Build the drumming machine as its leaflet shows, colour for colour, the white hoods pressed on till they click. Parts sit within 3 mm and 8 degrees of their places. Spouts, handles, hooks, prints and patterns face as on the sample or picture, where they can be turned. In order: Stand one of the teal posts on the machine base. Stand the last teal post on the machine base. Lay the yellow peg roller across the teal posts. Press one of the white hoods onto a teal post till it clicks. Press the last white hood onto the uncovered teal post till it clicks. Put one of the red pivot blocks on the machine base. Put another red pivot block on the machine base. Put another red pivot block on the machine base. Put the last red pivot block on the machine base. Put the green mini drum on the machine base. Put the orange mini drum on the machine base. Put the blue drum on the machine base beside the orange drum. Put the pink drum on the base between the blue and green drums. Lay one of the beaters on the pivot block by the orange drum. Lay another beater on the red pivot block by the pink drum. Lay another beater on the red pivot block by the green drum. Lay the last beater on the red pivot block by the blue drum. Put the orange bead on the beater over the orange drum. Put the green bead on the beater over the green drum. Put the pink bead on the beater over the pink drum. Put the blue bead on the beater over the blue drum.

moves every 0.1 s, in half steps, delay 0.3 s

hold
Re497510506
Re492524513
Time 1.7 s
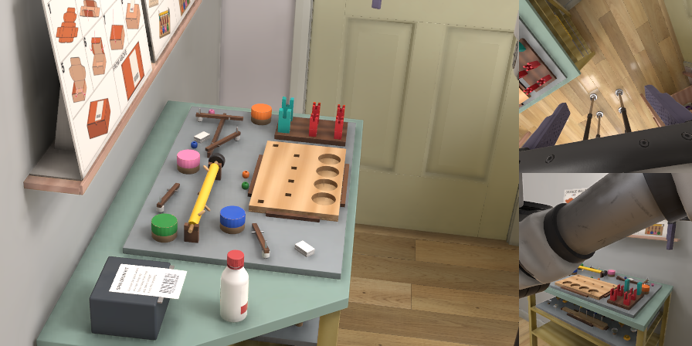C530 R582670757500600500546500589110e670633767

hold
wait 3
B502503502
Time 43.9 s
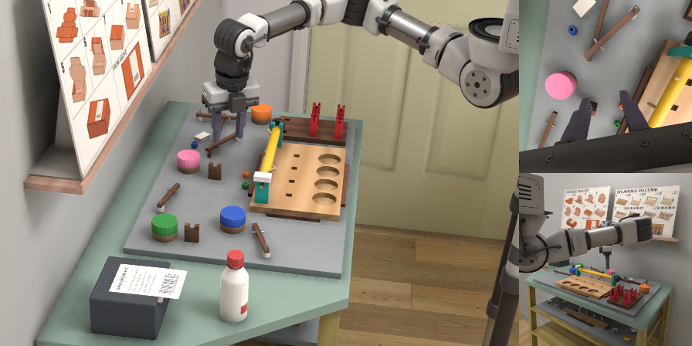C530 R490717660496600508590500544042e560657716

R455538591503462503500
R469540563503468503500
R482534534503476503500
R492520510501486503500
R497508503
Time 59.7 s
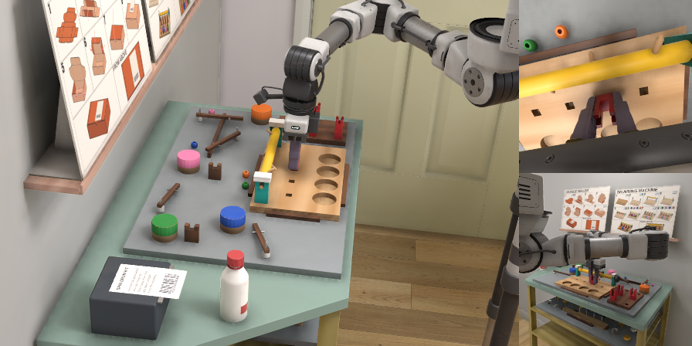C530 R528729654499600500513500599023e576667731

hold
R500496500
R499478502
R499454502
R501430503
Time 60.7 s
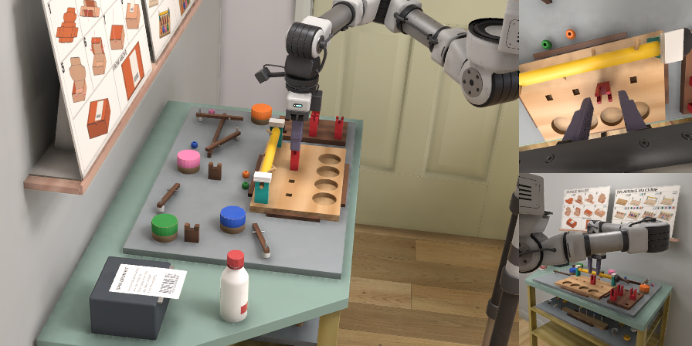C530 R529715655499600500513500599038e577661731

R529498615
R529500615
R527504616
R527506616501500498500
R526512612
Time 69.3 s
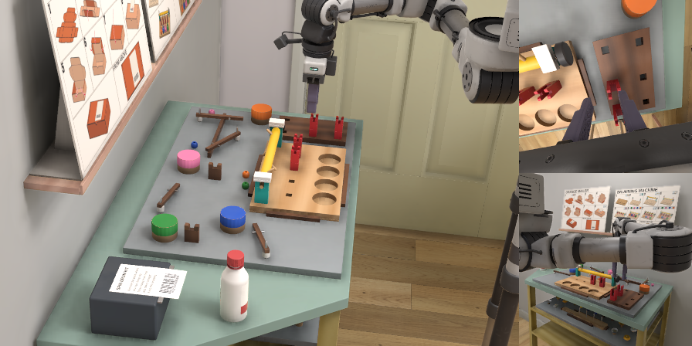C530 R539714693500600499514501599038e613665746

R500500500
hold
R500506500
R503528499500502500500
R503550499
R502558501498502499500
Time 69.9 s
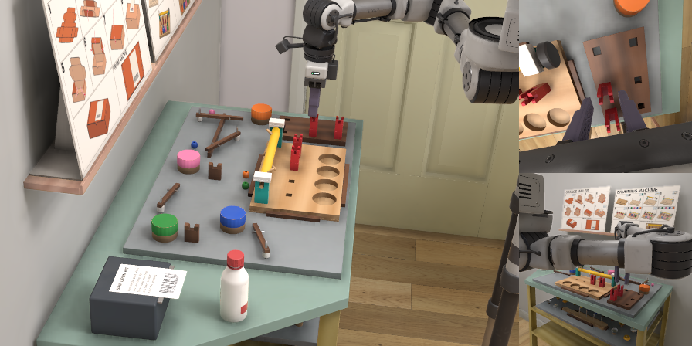C530 R540717696500600500514500599038e615667746

R500550500e500532500
R500532500e500524500
R500516500
R500504500
hold
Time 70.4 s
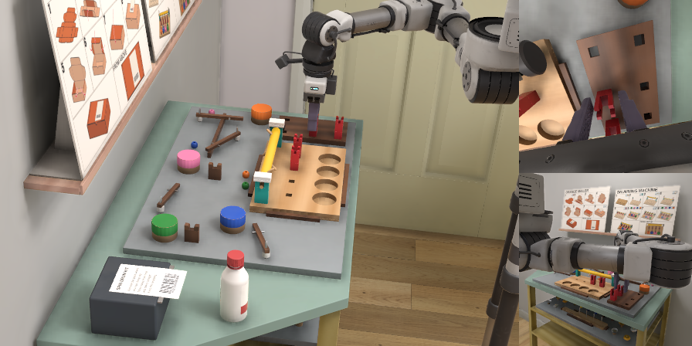C530 R540727696500600499515501599038e616672746

hold
R500500500500500500462
hold
hold
hold
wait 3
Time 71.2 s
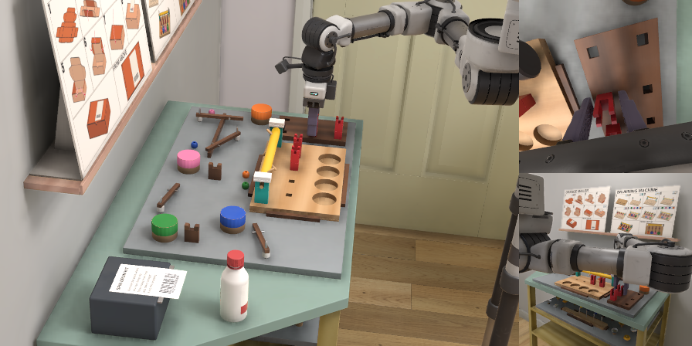C530 R540729695500600499515501599037e616674746

hold
R500494500
R500480500
R499460497
R498438493
R494430473
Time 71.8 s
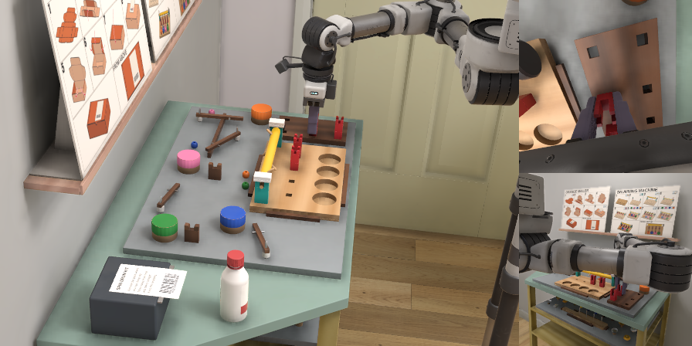C530 R540728695500600499515501599023e616674746

R485438442
R478456415
R474472401
R473482396500498500500
R474486394
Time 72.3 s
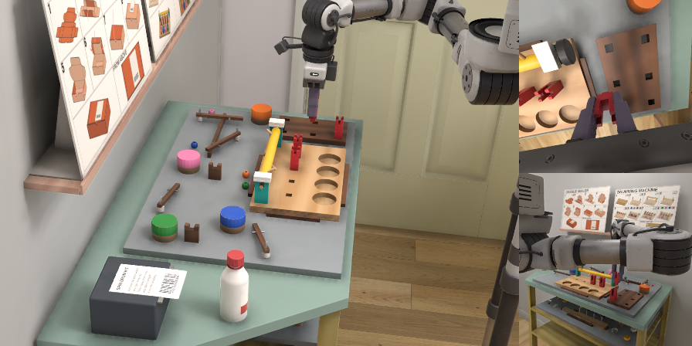C530 R538714688500600499515501599023e611666745

R474488394
R472488394
R471498396
R472514398
R478538415
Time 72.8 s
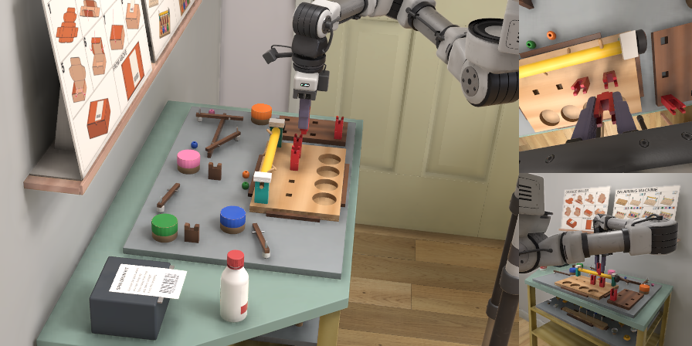C530 R532710662500600500514500599023e587660737

R483564437
R491570463
R497558484
R499532497
R500514500
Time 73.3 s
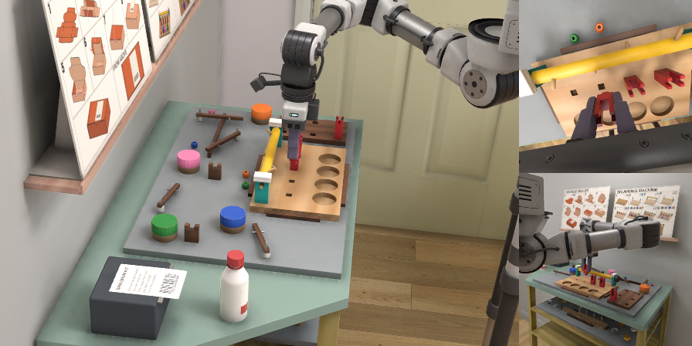C530 R526718641500600500514500599023e567659723

R500504500500498500500
R500500500
hold
hold
hold
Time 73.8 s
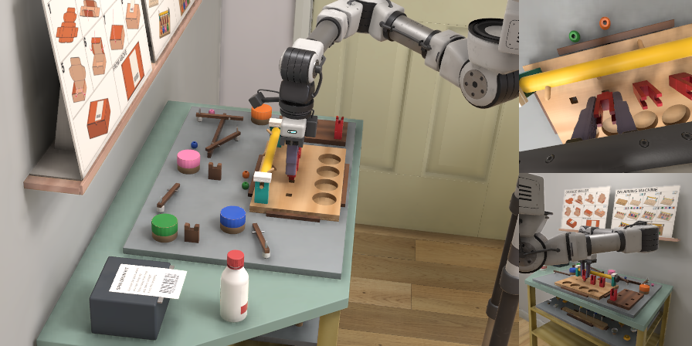C530 R526724640500600499514501599023e565663722

R502504501
R502508501
R502512501
R500516500
R500518500
R500520500
R500522500
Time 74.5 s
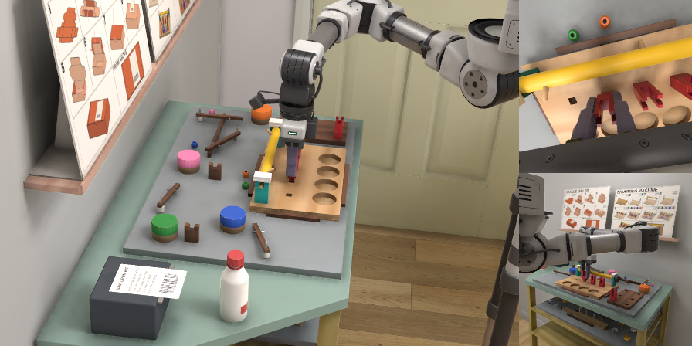C530 R526726640500600499514501599023e565664722

R500522500
R500526500500502500500
R500532500
hold
hold
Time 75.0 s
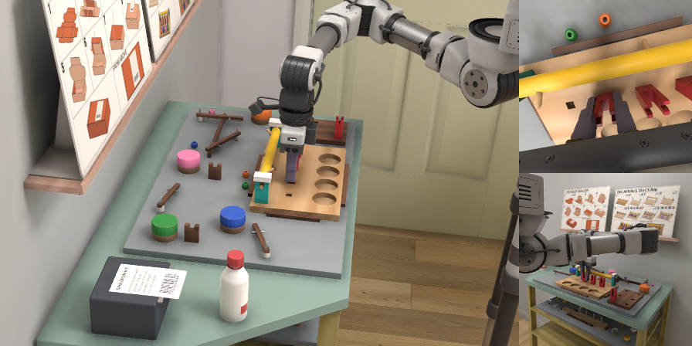C530 R526729640500600499514501599023e565665722

R500516500
R500504500498500499515
R501500498
hold
R500500500500500500500
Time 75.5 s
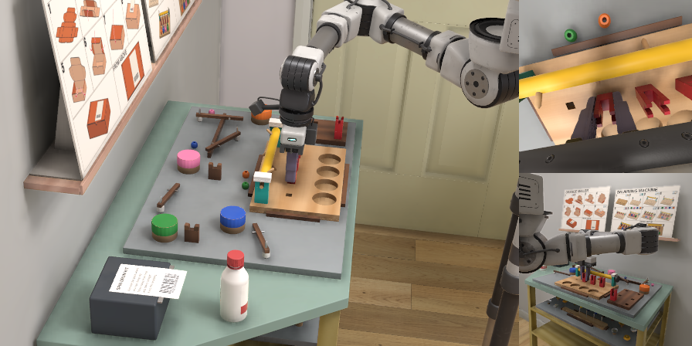C530 R526729640499600500514501599023e565665722

R500496500
R500482500e500498500
R500460500
R502436501
R504424506
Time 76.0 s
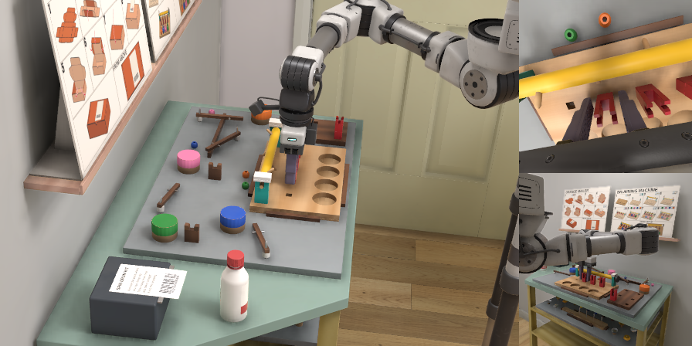C530 R526729640500600499514501599038e565665723

R515434526
R525456551
R539476574
R547488587
R551494595
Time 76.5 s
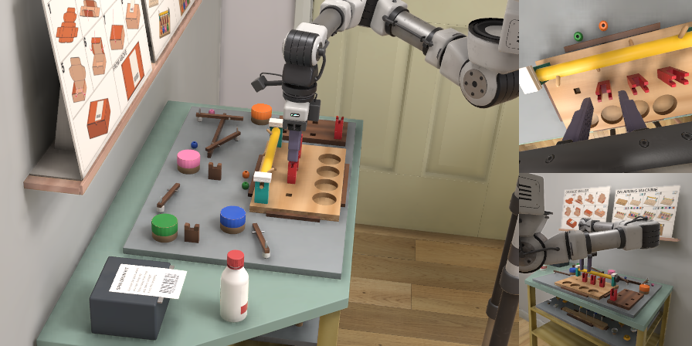C530 R527714641499600499514501599038e568659724

R551498595
R551500595
R551504595
R550506597
R551508595503500499500
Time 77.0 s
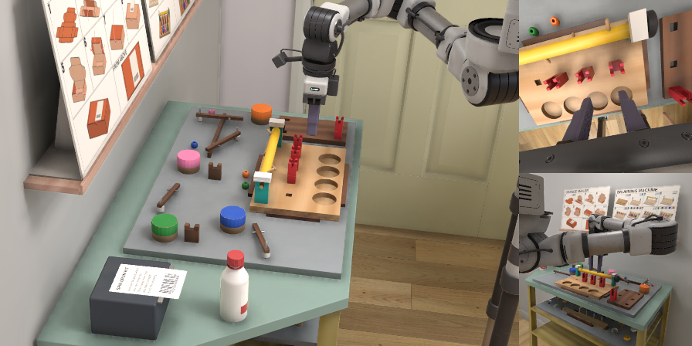C530 R538711663499600499514501599038e590660738

R548514590
R543520580
R531526554
R516526528
R503518509
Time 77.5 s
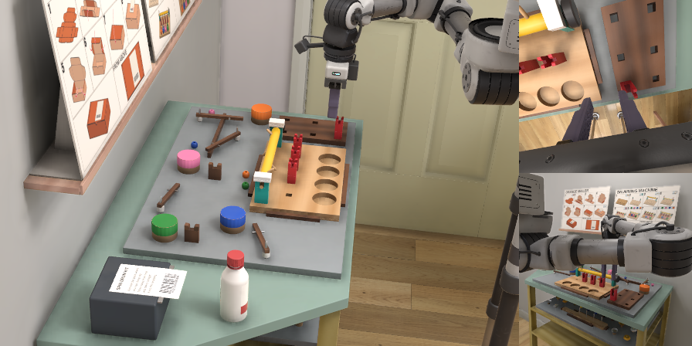C530 R551712686499600499514501599038e618666746

R499508502
hold
hold
hold
R500526500
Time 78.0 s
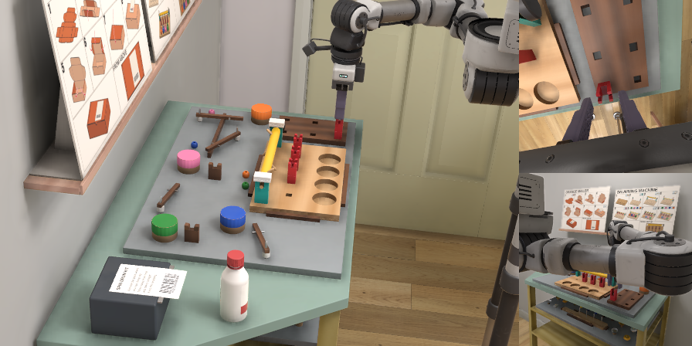C530 R555717694500600499514501599038e628670747

R500552500
R501560498498502499500
R499550497
R500532500
R500516500
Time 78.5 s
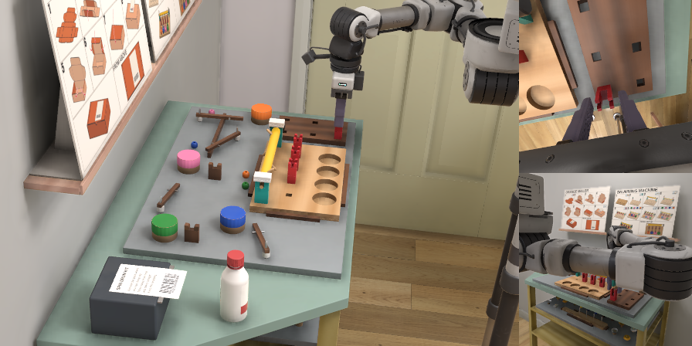C530 R555723694500600499514501599038e628673747

hold
hold
R498500499500500500462
hold
R500500500
hold
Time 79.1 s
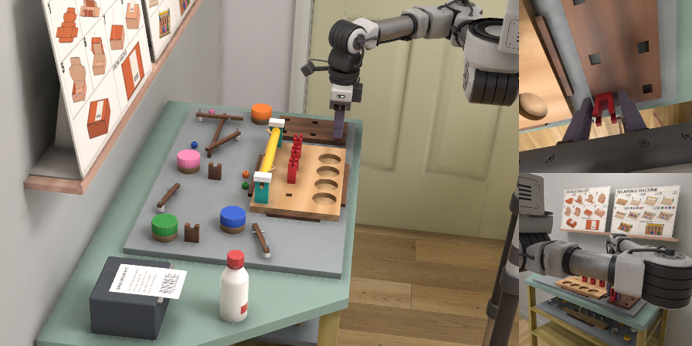C530 R555729693500600499515501599038e628676747

hold
hold
R500498500
R500486500
R500468500
R496450492
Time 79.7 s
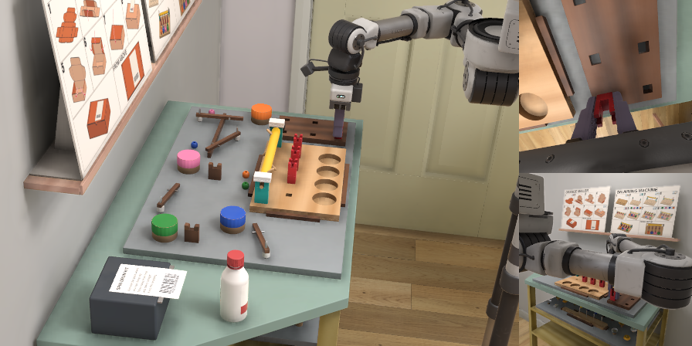C530 R555729693500600499515501599023e628676747

R492440480
R478446451
R464458423500498500500
R454474403
R452482398
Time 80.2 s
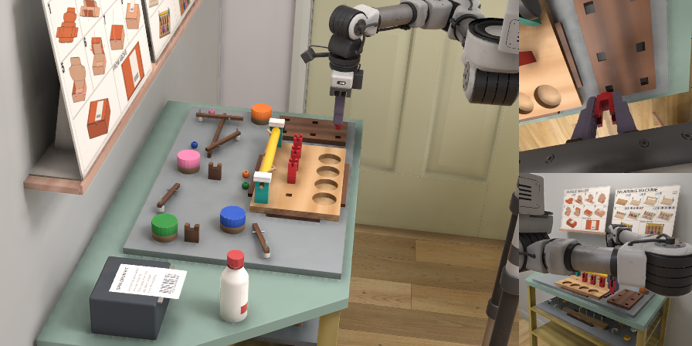C530 R553719691500600499515501599023e626671747

R452486396
R454484396
R454486396
R452486396
R452486396
